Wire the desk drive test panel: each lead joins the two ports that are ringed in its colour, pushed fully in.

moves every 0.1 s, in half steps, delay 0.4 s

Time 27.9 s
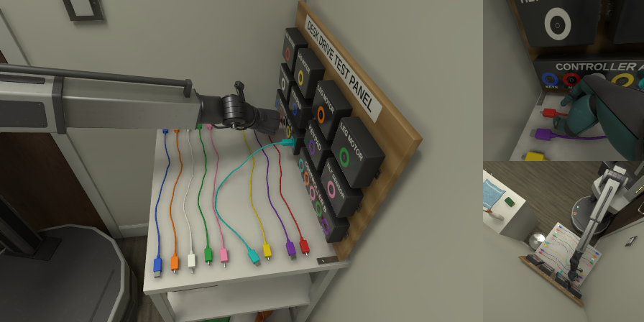C546 R527652440497575567600504500010t514527622i515568623m506536587r492531578l482532570e479608395

R501512524500498500500
R503520528
R501524524
R500524514
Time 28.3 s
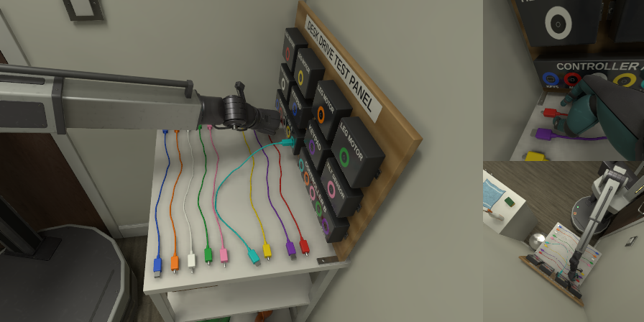C546 R527652441496574567600505501010t514527622i515568623m506536587r492531578l482532570e479608395

R500518506
hold
R500502500
Rt500503500i500497500
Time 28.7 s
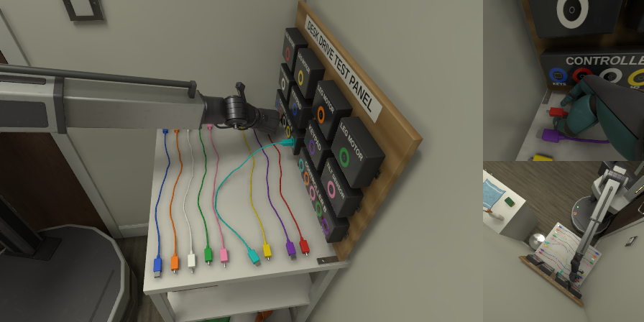C546 R527656446495574567600505502010t514527622i515568623m506536587r492531578l482532570e480612400

Rt500506499i501494499
hold
Rt500505500
Rt499504500i500497500
Rt500501500i500504501
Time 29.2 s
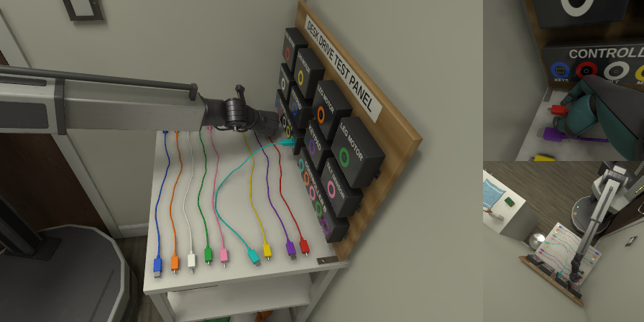C546 R527658447495574567600505502009t515528622i515568623m506536587r492531578l482532570e480614401

Rt500506497i500498499m500499498r500500498l501500499
Rt501512495i501492498m500498496r500499496l501499496
Rt501517494i502485496m500498496l502499496
Rt501512497i502488498m500498496r500499496l502499496
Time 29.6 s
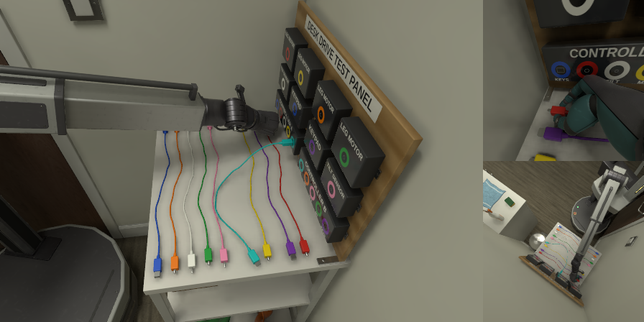C546 R527658447495574567600505502002t516532622i516563622m506536587r492531578l482532570e480614401

Rt500507499i501493499m500498496r500499496l502499496
Rt500505499i501495499m500498496r500499496l501499496
Rt500506498i500494499m500499496r500499496l500499497
R500498497t500507498m500499496r500499496l500500498
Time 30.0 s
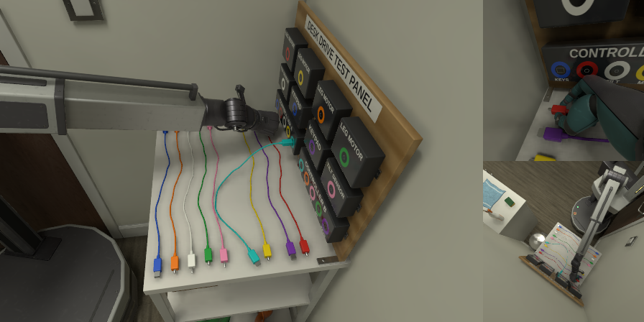C546 R527658447495574567600505502000t516536621i516563622m506535584r492530575l483532567e480614401

R499488499t500508497i501493498m500499496r500499496l500500498
R497476497500500503500m500499496r500499496
R492466489503510506500r500500496l501501498
R484464479504522510500m500500497
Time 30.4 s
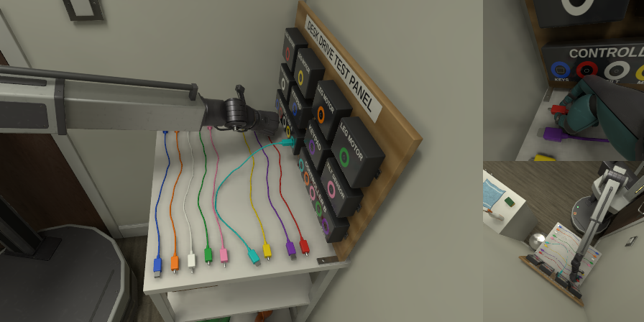C546 R527658447495574567600505502000t516535622i516563622m506533579r492529572l484530562e480614401

R479462473504530513500
R479462470506534514500i501492499m500501498r500500497
R483464472509534514500t501508497i501491498m500501498
R489468477509534514500t501510497i501489498l500500499
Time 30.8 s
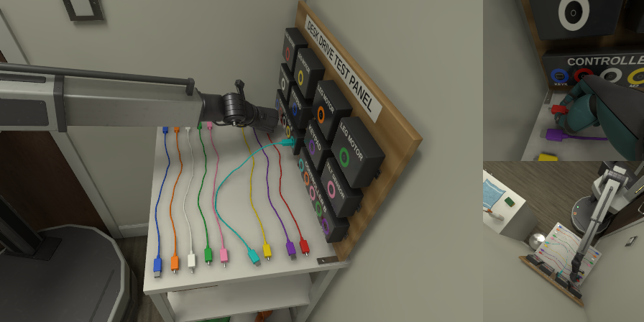C546 R526654446495574567600507499000t515536622i516564622m507532575r492528568l483530559e479610400

R496476482509536514500t501508497i501491498m500500498r499500497
R501480484509536514500
R504484487507536513500t501510497i501489498
R507488490507536513500t501508498i501493499
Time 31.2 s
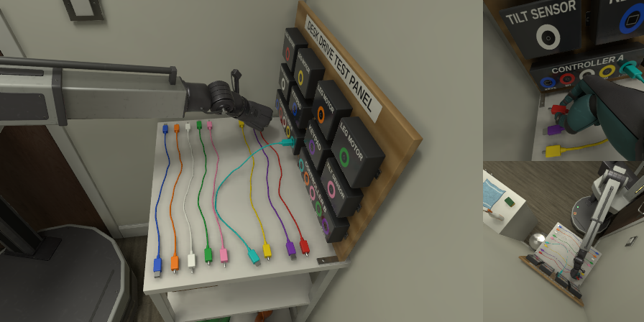C546 R522646440506570571595518474000t515536621i516563622m507533572r492529566l484531558e470602399

R507492493508536511500t501510497
R508494494508536511500t501509497i501494499m500500501
R507496496508538511500r500501499l501500501
R506496497507538510500
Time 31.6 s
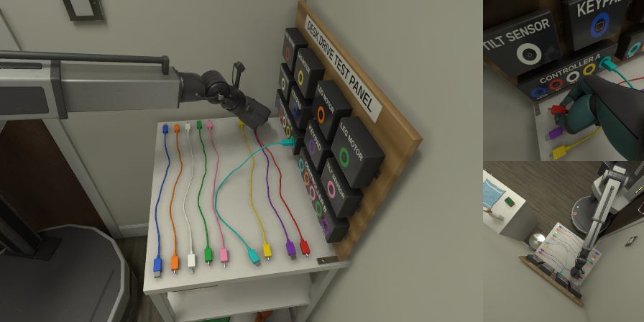C546 R523642437518568572583529452000t515535622i516562622m507533570r492528565l483531557e467597401

R506496497507538510500
R507496499508536511500
R507498499508536511500
R506498497507536510500
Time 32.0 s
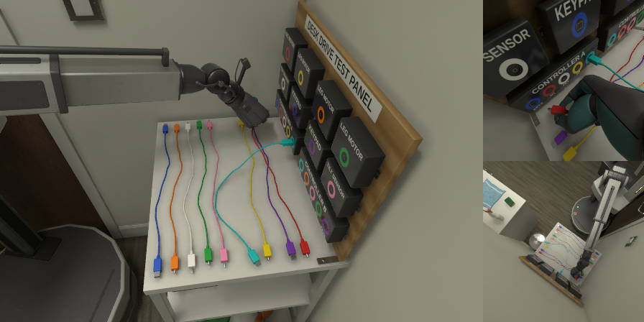C546 R524641436529566570567537436000t515535622i516562622m507533571r492529565l483531557e467594407

R504498499507538510500
R504496501507538510500
R504496501507536510500
R506498500507536510500
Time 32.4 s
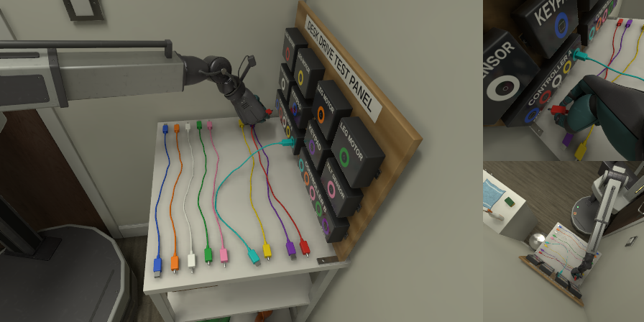C546 R526640436542565563545546423000t515535622i516562622m507533571r492529565l483531557e468592413

R504500499506532508500
R504498499506528506500
R501498499503516503500
hold
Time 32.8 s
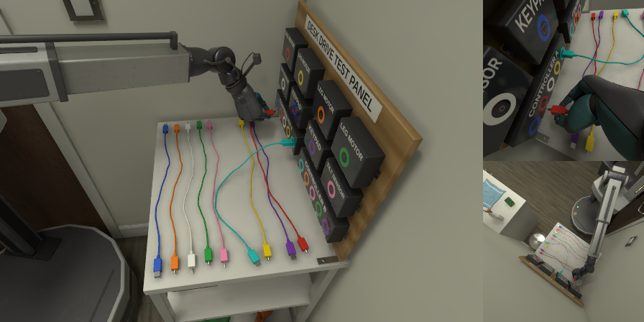C546 R527640436555565552517553417000t515535622i516562622m507533571r492529565l483531557e470590420

Rt502510497
hold
hold
hold
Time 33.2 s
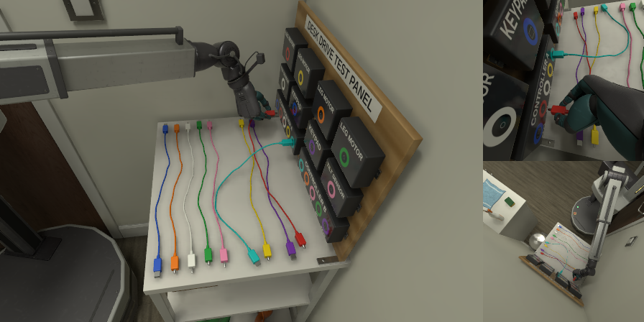C546 R528640436561566544501555417000t515535622i516562622m507533571r492529565l483531557e473588424

hold
R501500499
R504500499
R511498500501498496500
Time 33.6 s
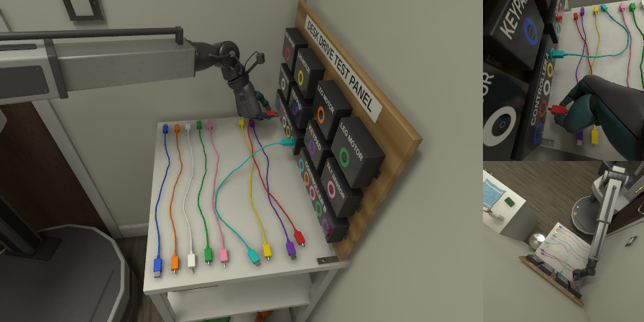C546 R528640436561566545501555417000t516535622i516563622m507533571r492529565l483531557e473588424

R514498500503496494500
R514498500501496496500
R511498500
hold
R503500497t502510496i501493498
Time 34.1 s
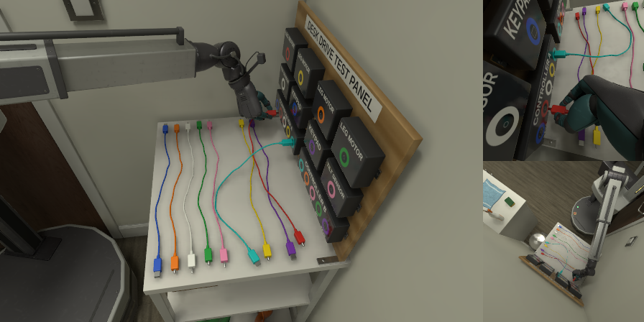C546 R529639436561564546503556417000t516535622i516563622m507533571r492529565l483531557e474589424

Rt502511496i501491498
Rt502510496m500500499r500500498
Rt502507498i501492499
R501500499500502500500t502511496i502488497m500500501r500500499l500500502
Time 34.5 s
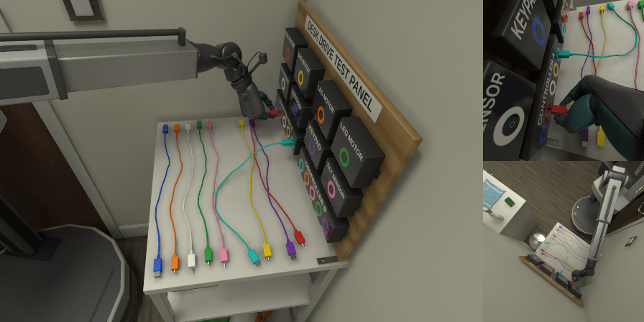C546 R531639436562564547505556417000t516536622i516563622m507533571r492529565l483531557e475589424

R506498500500506500500t503517493i503481495m500500501
R508498503500508500500i503481495l500500501
R511498503t504521490i504477493m500500499r499500498l501500500
R513500504t504525488i505472490
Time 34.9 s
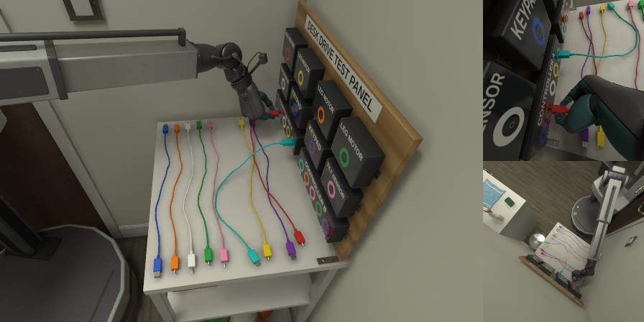C546 R531639436562564547505556417000t516536622i515564622m507533570r492529565l483531557e475589424

R514500506t505529485i506468487
R516498507t505531483i506464485
R516498507t507534480i508460482
R516498507t507535478i508458480m500500499
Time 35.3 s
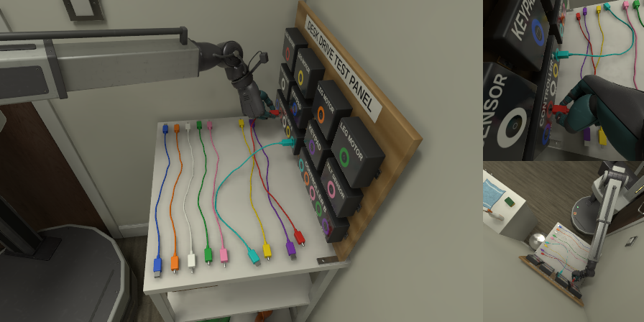C546 R532639436563564544502556417000t515537621i516564622m507533571r492529565l483531557e476589425

hold
R513500504
hold
hold
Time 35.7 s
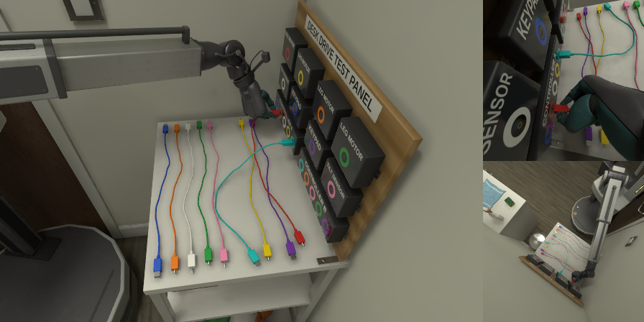C546 R533639437563564543501555417000t513540620i515565623m507533571r492529564l483531557e477589426

hold
R516500507
R517500508
hold
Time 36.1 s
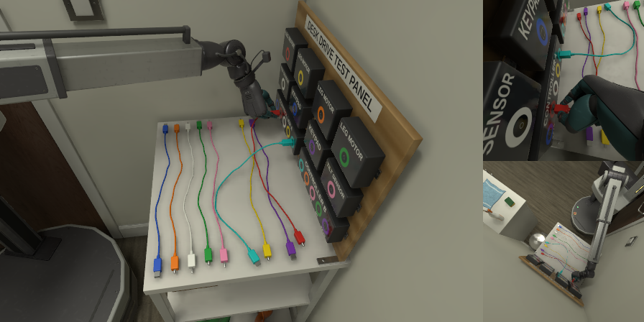C546 R533639437563564543501555417000t512541620i515565623m507533570r492529564l483531557e478589426

hold
hold
hold
R507500499
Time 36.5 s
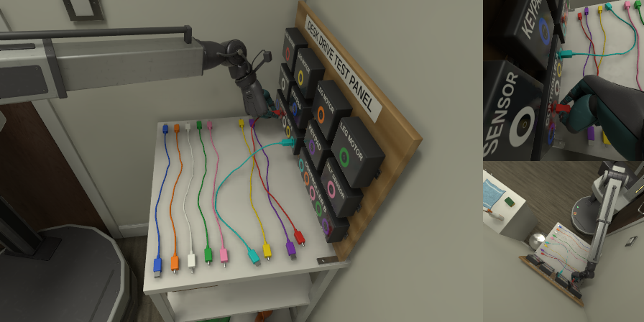C546 R534639437563564543501555417000t510542619i516566623m507533570r492529564l483531557e478589427

R506502494t508524487i505465487r500500499
R501502493t503509497i501488498l501500500
R497502494t500501500i500501500r499500500l499500500
R496502496t500501499i500502500r499500500l500500501
R494500497t500501499r499500500l500500501
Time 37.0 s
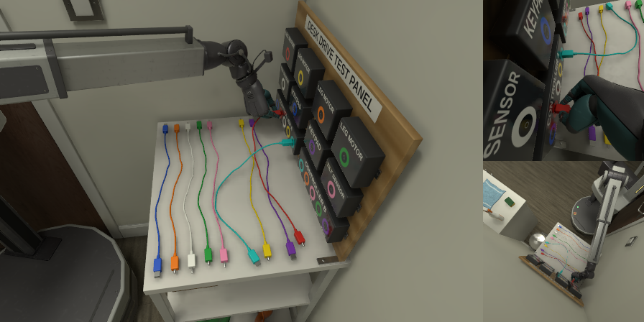C546 R535639437563564543501555417000t510542619i516566623m507533570r492529564l483531557e479589427

R496498496i500502500r501500500l501500500
R493494493t500500499i500504500
R483488489t500499498i500504500
R472480486500498500500t500500498i500501500
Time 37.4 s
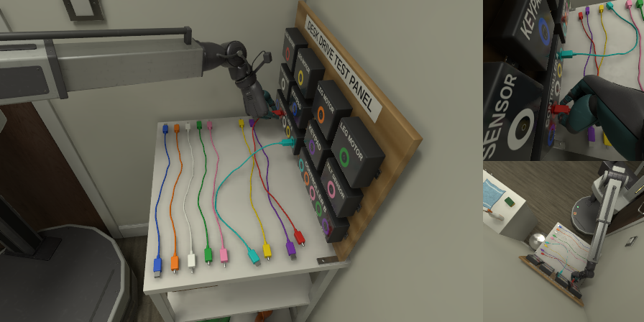C546 R534639437563564544502556417000t510539620i516567623m507533570r491529564l482531557e478589426

R462466490499490499500t501495500i499501500m500500503r499500503l500500503
R455454497496478493500t503491502i499500500m500501510l500500504
R446446503496470490500t504491503i499499500m500501507r499501509l500501509
R441442503494466489500i500497500m500503511l500500505
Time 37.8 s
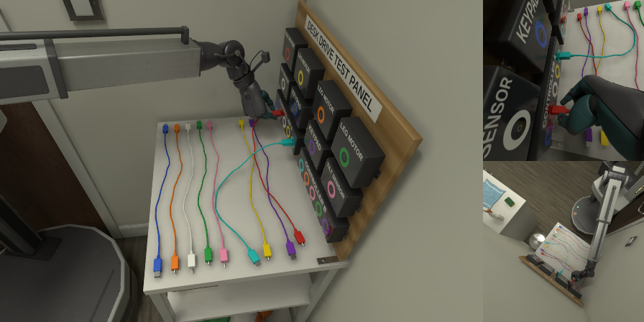C546 R533638436563564544502556417000t509538620i516570623m507533570r492529565l482531557e476588425

R438440500494464489500t503497502i500497500l500501508
R438442497493464490500m499502507r500501503
R441446494493464490500m499501504r500501503l500501506
R442450493493464490500r500501503l500501502
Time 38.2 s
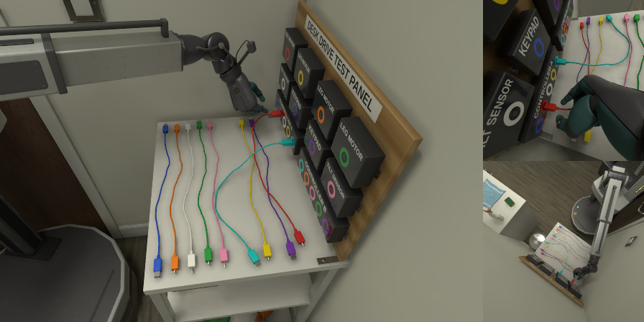C546 R522629435559562551515553417007t512530620i515571623m507533577r492529569l482531561e464582420

R445458490493464490500l500501502
R449468489493462490500
R460482489492462492500
R469496489492464492500
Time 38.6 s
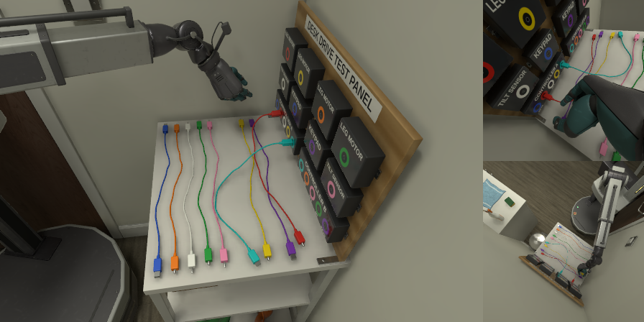C546 R509617436549561562540547422009t515527622i516568623m506536585r491530576l482532568e449573412

R480512489492464492500
R490526487492464492500
R500540486490464490500
R508552486490464490500
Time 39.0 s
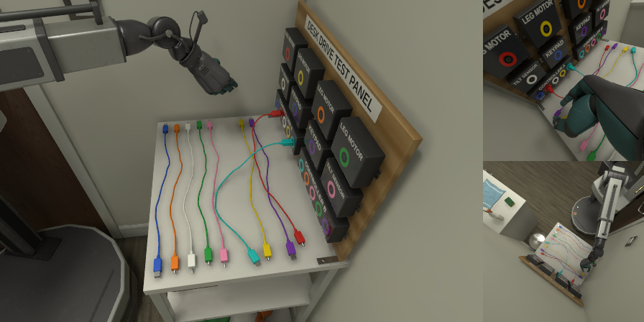C546 R497610434536562570563539433009t515527622i516568623m506536586r491531578l482532570e438569403

R516560484490464490500
R521568484490464490500
R527572487492464489500
R531572494492464489500
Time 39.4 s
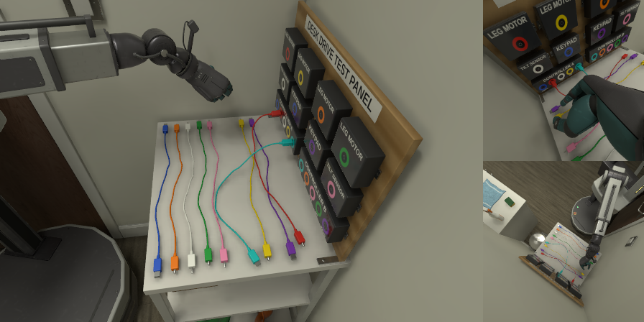C546 R494615432521565573581530450009t515527622i516568623m506536586r491531578l482532570e437574396

R533570504492464489500
R533566510492464489500
R533564518493464487500
R534560525496466487500
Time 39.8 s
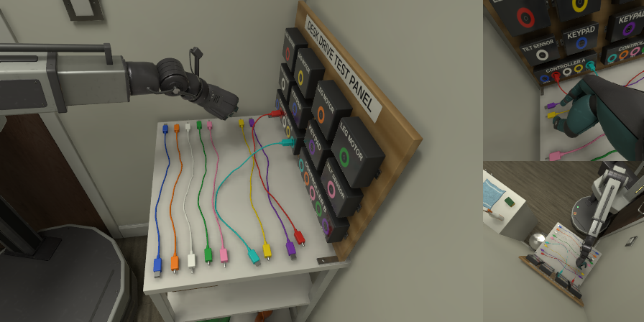C546 R497629430507569572593521471009t515527622i516568623m506536586r491531578l482532570e444586389

R530552530497470489500
R524538527497476492500
R513520516499486496500
R504506504
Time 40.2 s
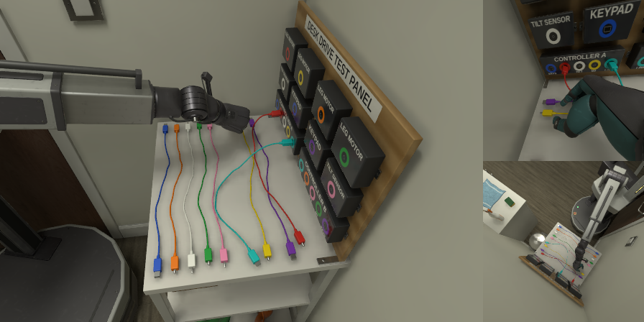C546 R504644432494572569599512496009t515527622i516568623m506536586r491531578l482532570e456599387

hold
hold
R499504513499500499500
R497510525499498499500
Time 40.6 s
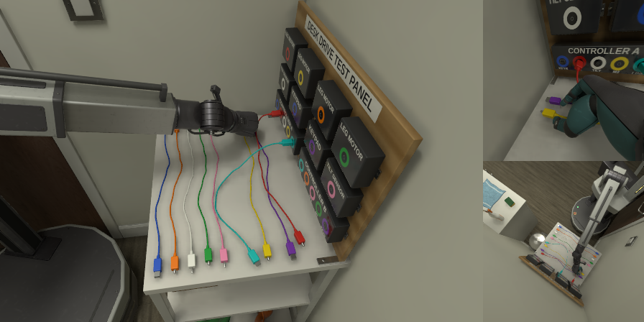C546 R508652438487574566599506513009t515527622i516568623m506536586r491531578l482532570e465608389

R497516528
R499520521
R499522513501500499500
R500518506
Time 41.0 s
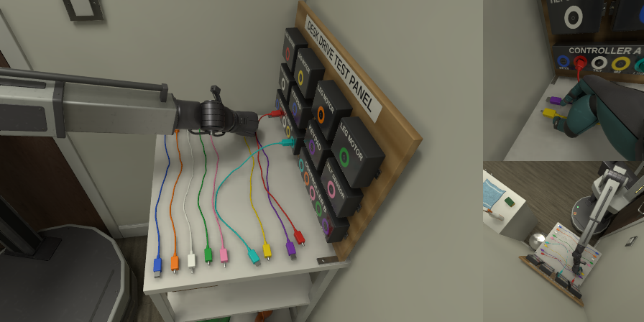C546 R508653439487574566599505513009t515527622i516568623m506536586r491531578l482532570e465608390

R500510500
hold
hold
Rt500502500i500497500
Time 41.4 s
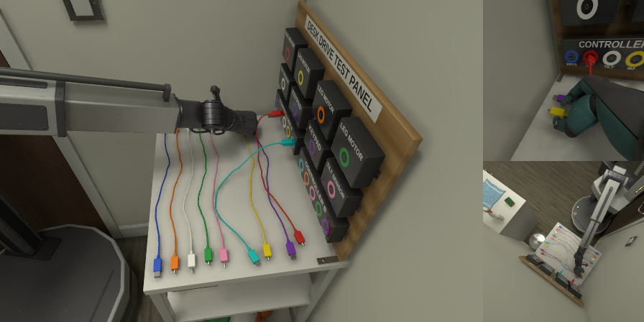C546 R508657444487575565599505514009t515527622i516568623m506536586r491531578l482532570e465612395

Rt500506500i500494499
hold
Rt500505500
Rt500505500i500498500
Rt500503499i500503501
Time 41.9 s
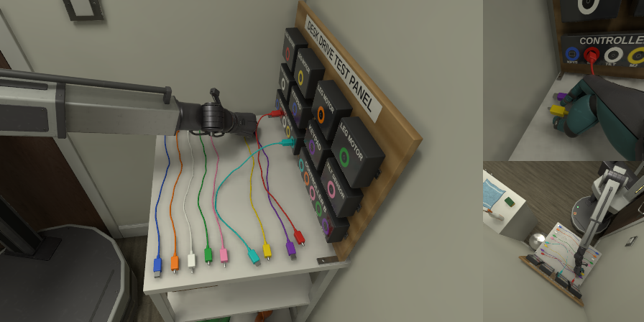C546 R507658444487575566599504514009t515528622i516568623m506536586r491531578l482532570e465613395

Rt501508497i501496499m501500498r500500497l501500499
Rt501515494i502487497m501498496r500499496l501499496
Rt501516494i502485496r500499496l502499496
Rm500498496r500499496l502499496
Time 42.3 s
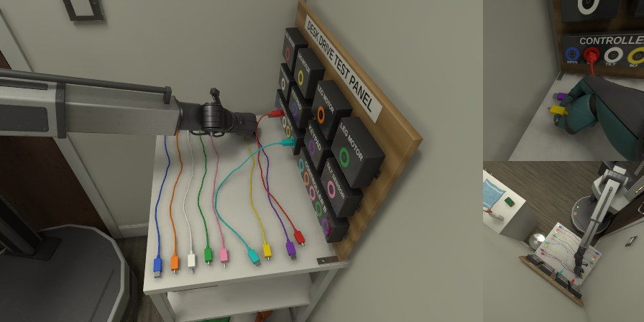C546 R507658444487575566599504514001t515533623i516563622m506536586r491531578l482532570e465613395

Rm500498496r500499496l502500496
Rm500499496r500499496l501499496
Rm500499496r500499496l501499496
R500498500m500499496r500499496l500499496
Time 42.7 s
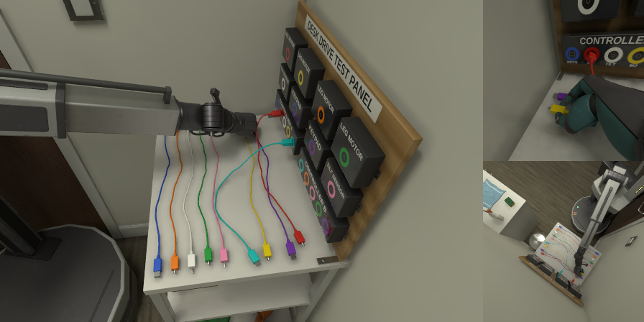C546 R507658444487575566599504514000t515536621i516563622m507534583r492530575l482532567e465613395

R500488500m500499496r500499496
R500476497500502503500m500499496r500499496l500500498
R496468493499510507500m500499496r500500496l500501498
R492466489496520513500
R487458484494528517500m500500497r500500497
